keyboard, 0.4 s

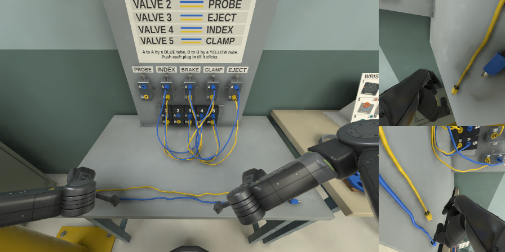R 270 517 232, 72 69 -1, 1 0 100, 13, tips 17 27 106, 17 67 108, 7 43 74, -10 40 66, -21 39 59. L -423 518 235, -72 69 -7, 10 0 -99, 13, tips 17 -27 107, 18 -67 108, 7 -43 74, -10 -40 66, -21 -39 60. Base. Head 0 38. Camera 562, 0 66 75, 100 0 0

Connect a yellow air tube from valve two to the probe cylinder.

R> a1 f16 s1 L> d2 f16 s1
